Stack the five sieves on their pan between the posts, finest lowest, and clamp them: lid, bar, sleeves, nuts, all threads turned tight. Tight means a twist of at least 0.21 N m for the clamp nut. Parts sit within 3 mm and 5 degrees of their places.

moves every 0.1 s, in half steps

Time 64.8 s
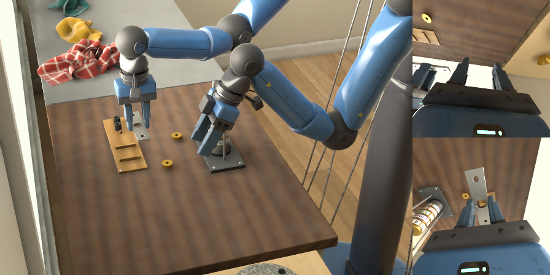C533 R459715588500600500405500470031e521672636 L498707554456589489525500403053e582708574

hold
R500488500e500492502 L500490500e500490500
R500474500e500476500 L500474500e500474500
R500458500e500464500 L500458500e498462500
R502448502e500460500 L502448502e494458499
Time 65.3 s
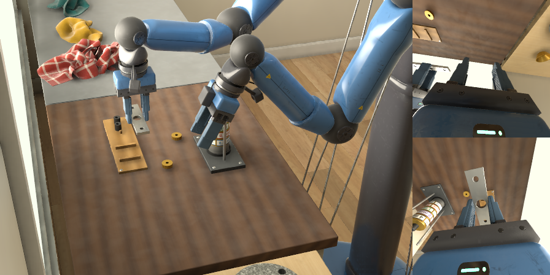C533 R459708588500600500405500470031e521667636 L498700553456589489525500403053e582703574

R502452502e500460500 L502452502e496458499
R502458500e500460500 L502460500e500460500
R500462500e500462500 L502464500e502462500
R500468500e502464502 L500468500e504464501
R500480500e502472502 L500480500e508470503
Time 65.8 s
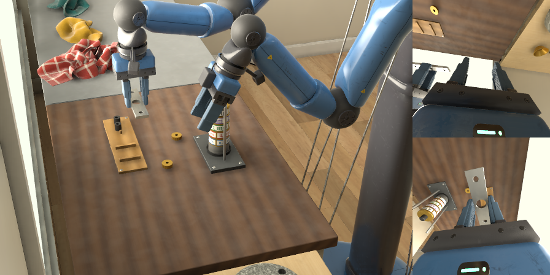C533 R459698588500600500405500470031e521656636 L498690553456589489525500403053e581692573

hold
hold
hold
hold
R500498500
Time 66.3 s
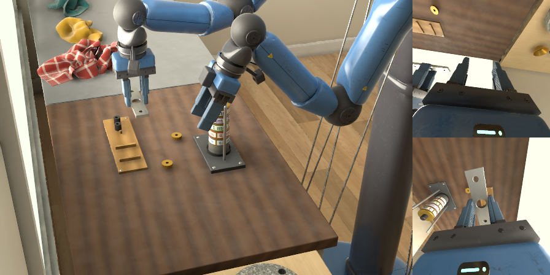C533 R459698588500600500405500470031e521655637 L498690553456589489525500403053e582691574

B496500500
B486498499
B474494499
B462491498
R513488508498500502500 B451490498
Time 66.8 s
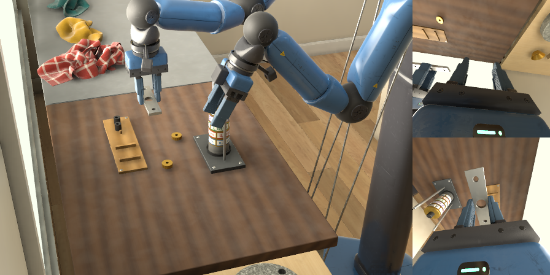C533 R467699593501600500404501470031e530655642 L506690558456589489525500403053e591691579

B444489497
B441488497
B440487497
B442488497
B448489497
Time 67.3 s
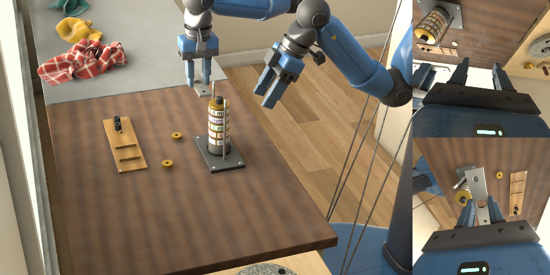C533 R500697614500600500404500472031e559655659 L538689578455589489523500403053e619691595

B456491497
B465493498
B477495499
B490498500
hold
